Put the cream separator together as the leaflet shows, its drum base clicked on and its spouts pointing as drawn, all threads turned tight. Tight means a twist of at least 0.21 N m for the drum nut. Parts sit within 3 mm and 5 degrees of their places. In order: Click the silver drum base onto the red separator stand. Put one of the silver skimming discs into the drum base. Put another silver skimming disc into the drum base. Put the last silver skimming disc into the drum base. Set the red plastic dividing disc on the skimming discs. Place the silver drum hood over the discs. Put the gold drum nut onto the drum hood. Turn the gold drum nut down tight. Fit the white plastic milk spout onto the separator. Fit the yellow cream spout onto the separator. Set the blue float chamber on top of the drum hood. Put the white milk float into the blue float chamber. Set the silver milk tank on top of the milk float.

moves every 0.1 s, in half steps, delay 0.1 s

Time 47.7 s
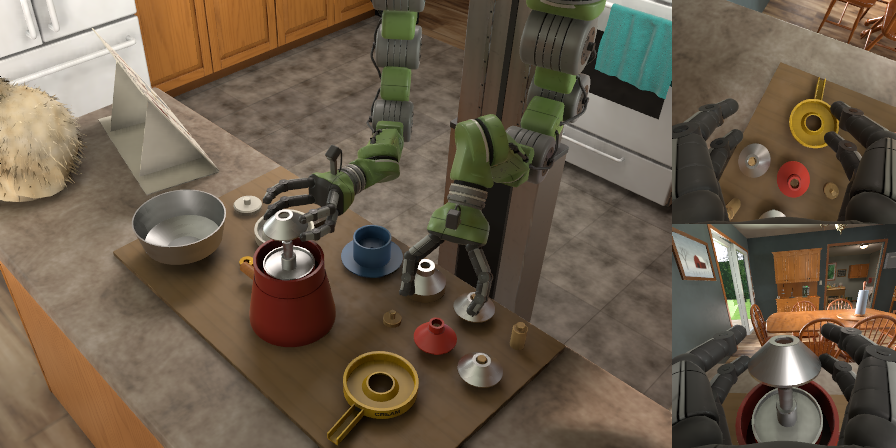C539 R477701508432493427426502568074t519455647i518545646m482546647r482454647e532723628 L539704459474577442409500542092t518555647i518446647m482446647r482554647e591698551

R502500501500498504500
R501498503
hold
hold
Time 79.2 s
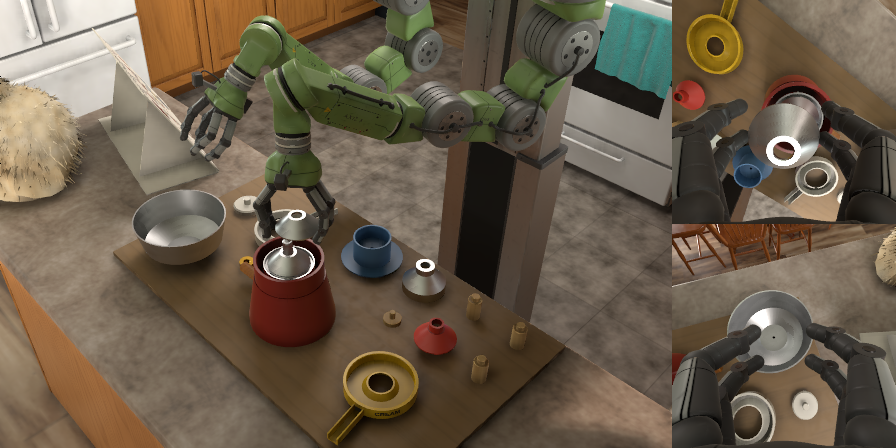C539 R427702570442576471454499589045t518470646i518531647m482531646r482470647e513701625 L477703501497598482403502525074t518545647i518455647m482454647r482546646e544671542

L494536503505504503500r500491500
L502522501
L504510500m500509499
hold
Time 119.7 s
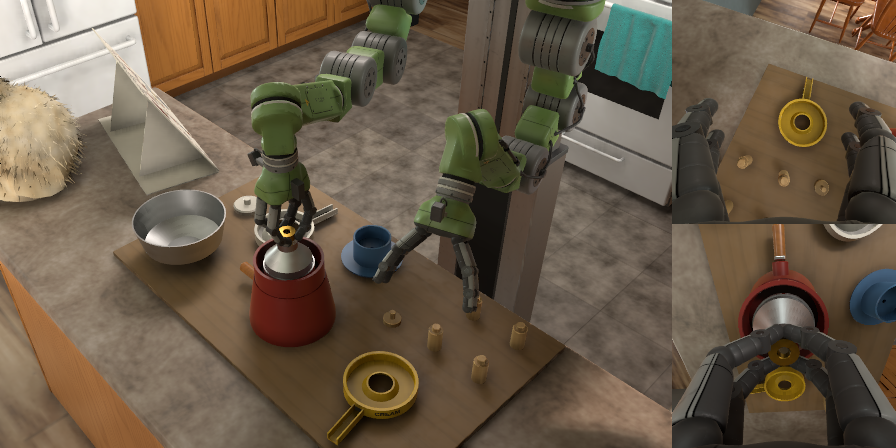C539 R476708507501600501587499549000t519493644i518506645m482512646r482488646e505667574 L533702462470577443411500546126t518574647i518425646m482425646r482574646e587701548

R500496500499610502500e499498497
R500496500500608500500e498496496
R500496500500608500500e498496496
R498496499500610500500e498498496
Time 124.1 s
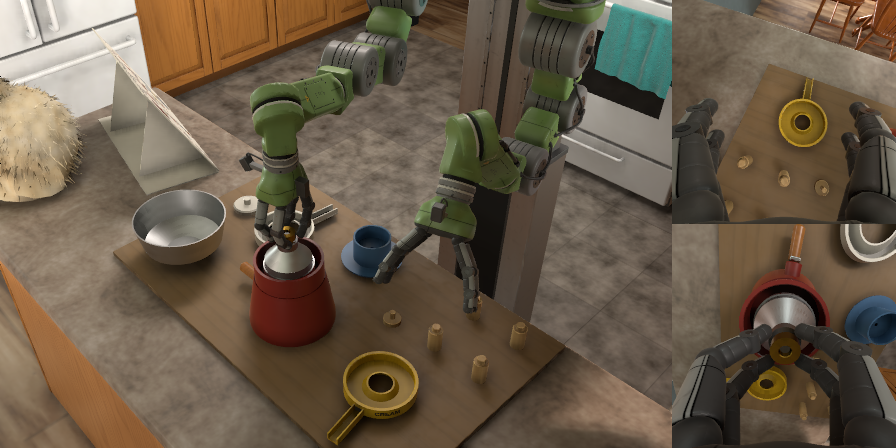C539 R475708506500600501539499592022t518481647i518519647m482519647r482481647e506662575 L533703462470577443411500546126t518574647i518425646m482425646r482574646e587702548

R502498505498392499500e500500500
R500498504498392499500e500498500
R500498504500392500500e498500499
R501498503500392500500e499502497
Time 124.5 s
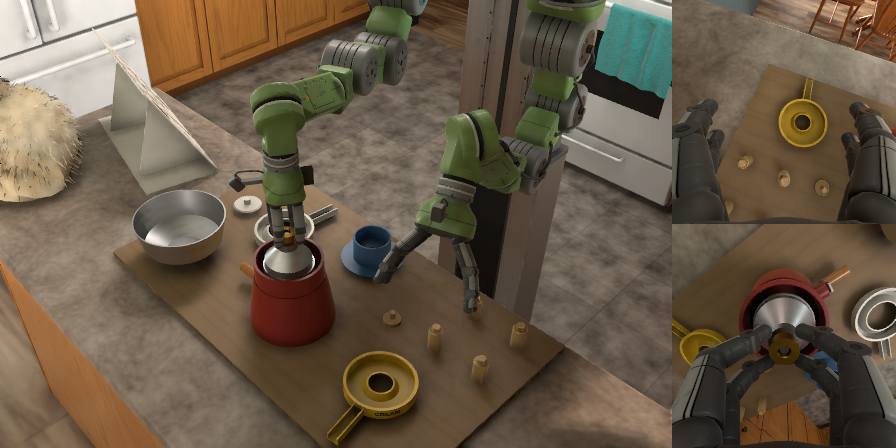C539 R476708506500600500459500591022t518481647i518519647m482519647r482481647e506662576 L533703462470577443411500546126t518574647i518425646m482425646r482574646e587702548

R501498503500392500500e501502498
R500498504500392500500t500503500i500498500m500497500r500503500e500498500
R500500504500392500500t500506500i500495500m500494500r500506500e499496502
R500498504498394499500i500494500e497498501
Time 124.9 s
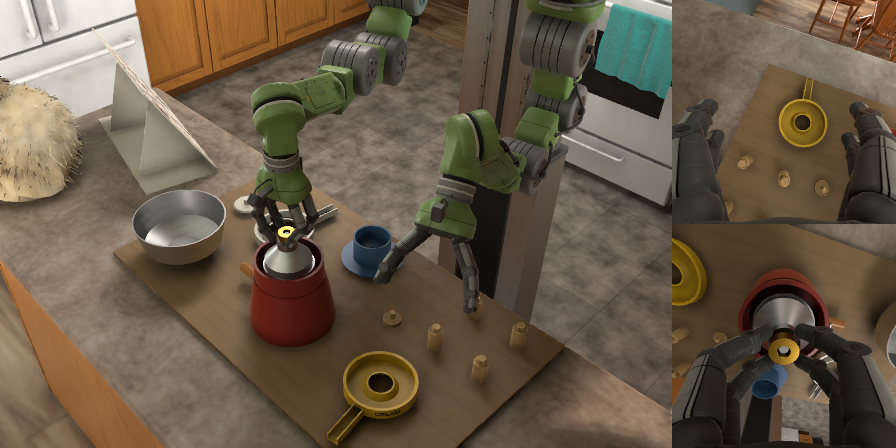C539 R476708506499600500409499542020t518482647i518518647m482518647r482482647e506662576 L533703462470577443411500546126t518574647i518425646m482425646r482574646e587702548

R502498505498428499500t500506500i500494500m500494500r500506500
R500498504500472500500t500506500i500494500m500494500r500501500
Rt500501499i500494499m500499499r500500499
R501498503500500500500t500503499i500497499m500496499r500504499
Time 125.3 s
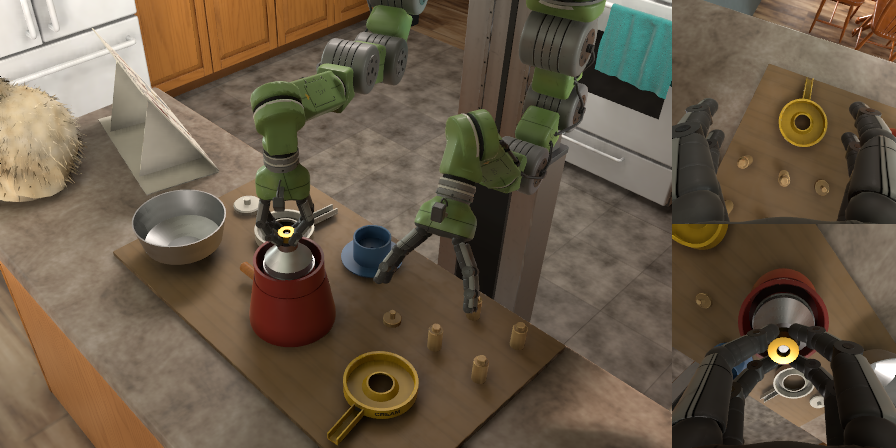C539 R476708506500600500400500500008t519488648i518512647m482512648r482486648e506661576 L533703462470577443411500546126t518574647i518425646m482425646r482574646e587702548

R501498503500504500500t500508496i500491495m500489495r500513495
R501498503500538500500t500513494i500484492m500482492r500520492
R501498503500584500500t500511495i500486493m500484492r500517492
R501498503499610502500m500485493r500516493
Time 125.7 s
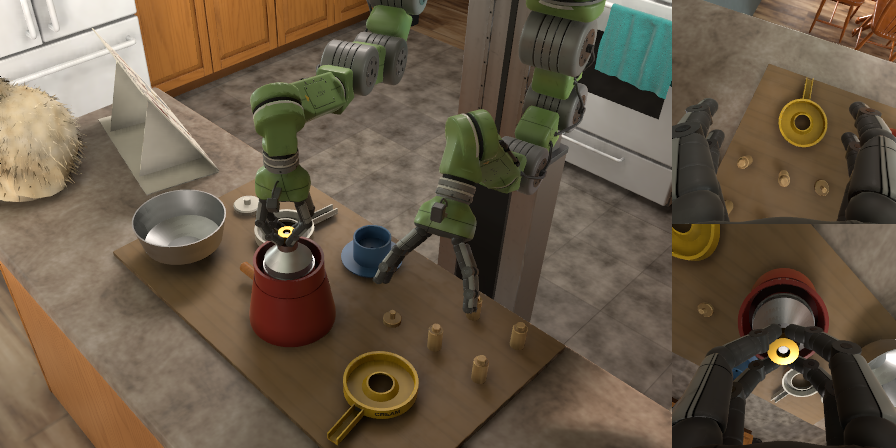C539 R476709506500600500402500521001t519491646i518509645m482510646r482489646e506662576 L533703462470577443411500546126t518574647i518425646m482425646r482574646e587702548

R501496503499614502500t499510495i500486493m500483492r500517492
R501496503500614500500t499511495i500484492m500481491r500519491
R501496503500616500500i500483492
R501496503499616502500r500519491e496506495
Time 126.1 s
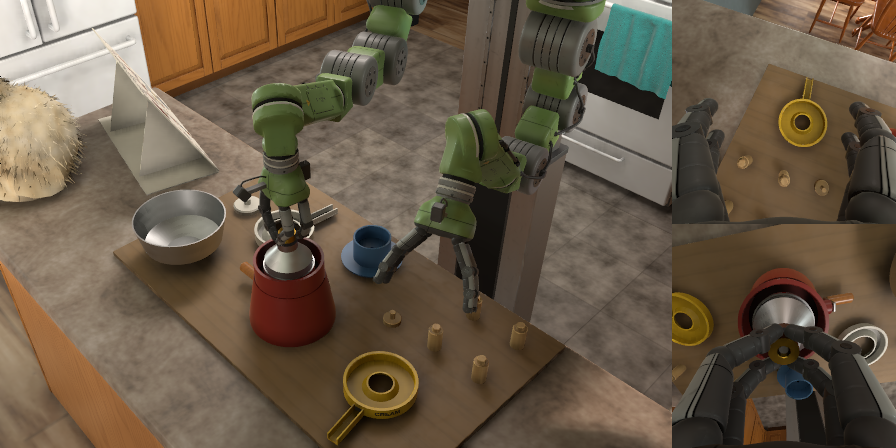C539 R476709506500600501462499593000t519492645i518509645m482510646r482490646e505668574 L533703462470577443411500546126t518574647i518425646m482425646r482574646e587702548

R501496503499614502500e497496498
R501496503500614500500e497494498
R501496503500614500500e495498497
R501496503499614502500e497500498
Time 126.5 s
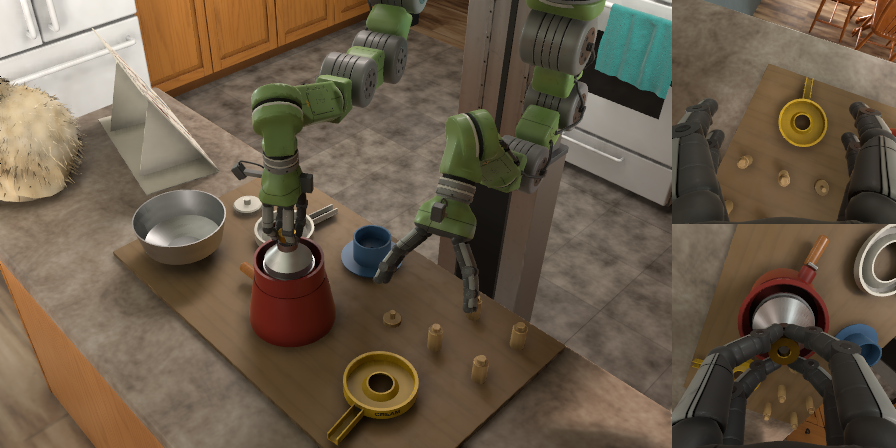C539 R476709506500600501537499593000t519492645i518509645m482510646r482490646e505668574 L533703462470577443411500546126t518574647i518425646m482425646r482574646e587701548

R501496503499614502500e497498498
R501496503500614500500e497494498
R499496502500616500500e495494497
R499496502500616500500e495500497
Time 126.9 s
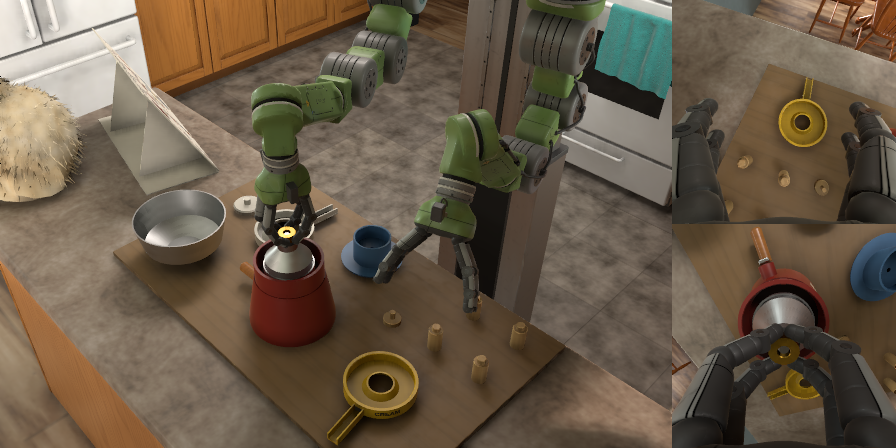C539 R476709506501600500598499522000t519492645i518509645m482510646r482490646e505668574 L533703462470577443411500546126t518574647i518425646m482425646r482574646e587701548

R501496503500614500500e497500498
R499496502500614500500e497498498
R499496502500614500500e497498498
R499496502500614500500e497498498
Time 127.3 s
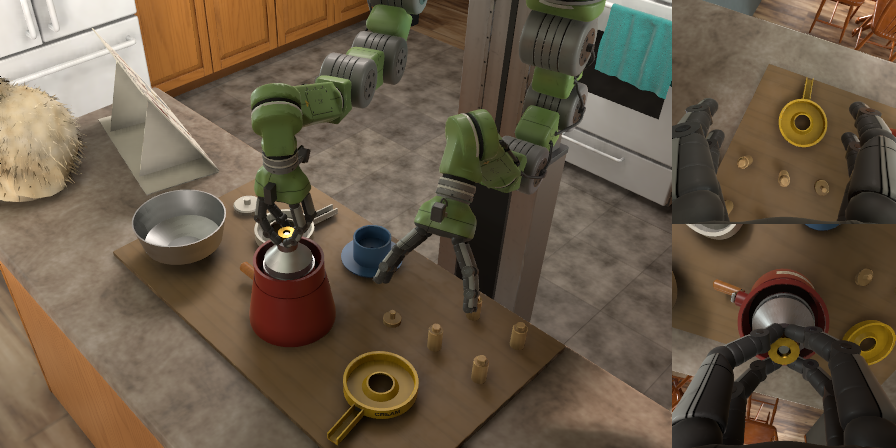C539 R476709506501600500586499449000t520492645i518509645m482509646r482490646e505668574 L533703462470577443411500546126t518574647i518425646m482425646r482574646e587701548

R499496502500616500500e497498498
R498496503500614500500e498498499
R500496504500614500500e498498499
R500496504500616500500e499498497
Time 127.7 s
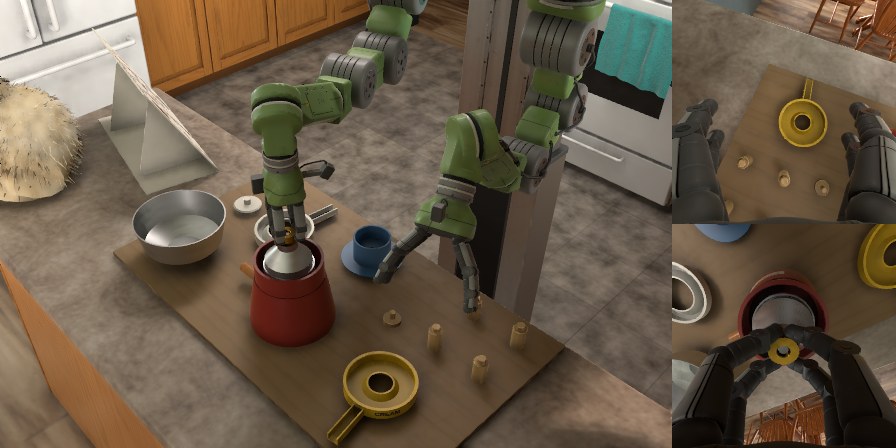C539 R476709506501600500505500400000t520492646i518508645m482509646r482490646e505668574 L533703462470577443411500546126t518574647i518425646m482425646r482574646e587701548

R500496504500614500500e499498497
R500496504500614500500
R500496504500614500500t499509496i501485493m501484493r501516493
R501496503500614500500t499504498i500494497m500493497r500507497e497512494
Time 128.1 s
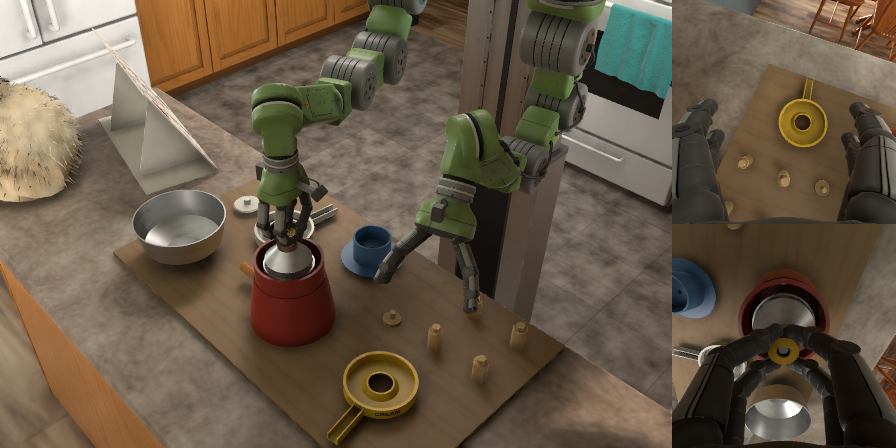C539 R476709506500600500427500431000t520492646i518508645m482509646r482490646e505671574 L533703462470577443411500546126t518574647i518425646m482425646r482574646e587701548

R501496503500612500500t500499500i500501500m500501500r500499500
R501496503500576500500m500501500
R501498503499530502500t500499500i500502500m500501500r500499500
Rt500498500i500502500m500502500r500499500
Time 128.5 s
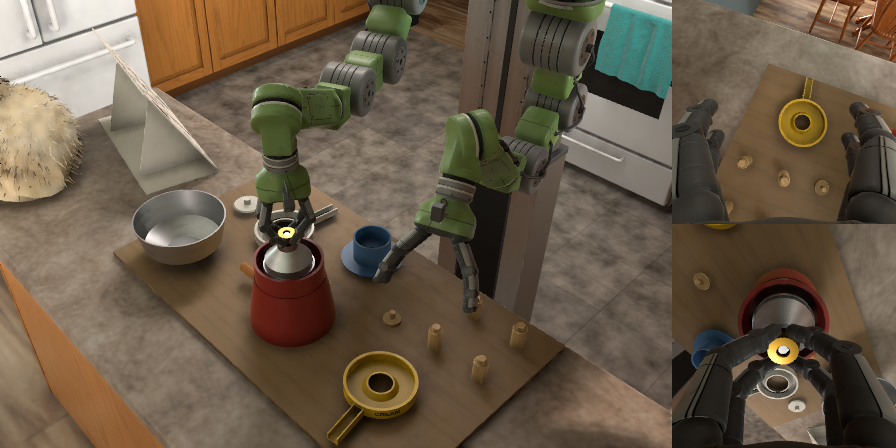C539 R475709506500600500402500481004t520490646i518510646m482511647r482487647e505672573 L533703462470577443411500546126t518574647i518425646m482425646r482574646e587702548

Rt500496500i500505500m500505500r500497500
Rt499492499i500509500m500508499r500493499
Rt498491500i500510501m500509500r500492499
Rt499495500i500505501m500505500r500493499
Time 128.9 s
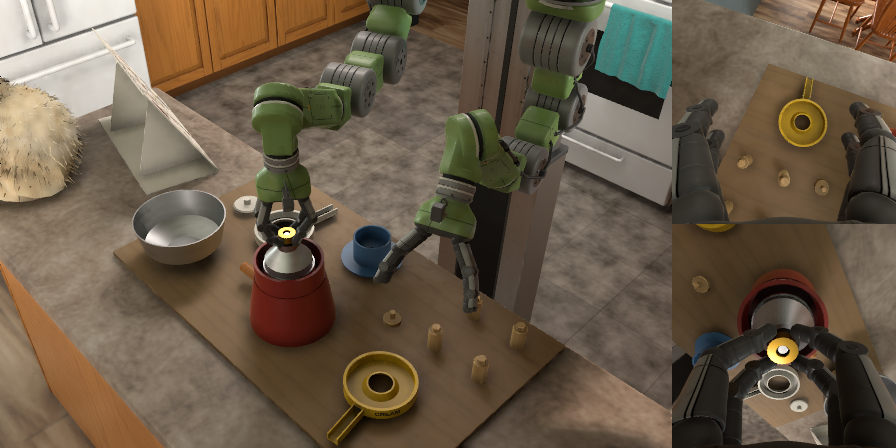C539 R475709506499600499402499481016t519484646i518516646m482516646r482483646e505673573 L533703462470577443411500546126t518574647i518425646m482425646r482574646e587702548

R502498505500482500500m500502501r500497500
R502498505500438500500m500499500r500501500
R500498504500402500500m500499500r500502501
R500498504500390500500
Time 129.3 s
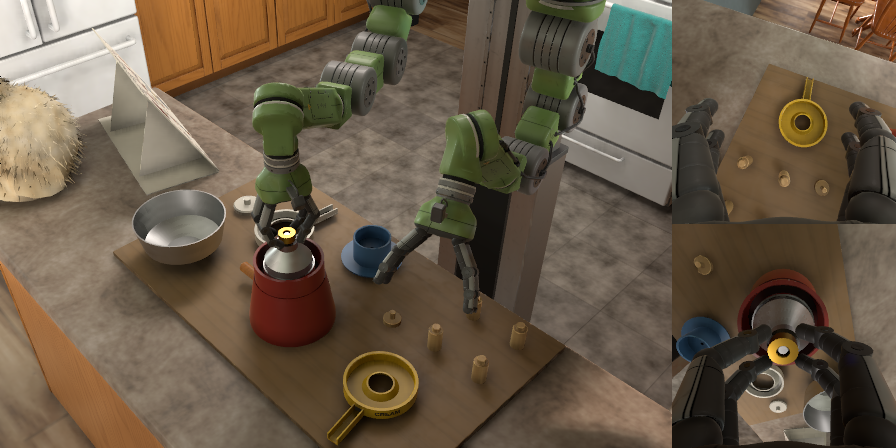C539 R476709506500600500418499442023t519481646i518519647m482519646r482480646e505671574 L533703462470577443411500546126t518574647i518425646m482425646r482574646e587702548

R500498504500390500500
R500498504500388500500
R500498504500388500500t500500501
R502498504500388500500
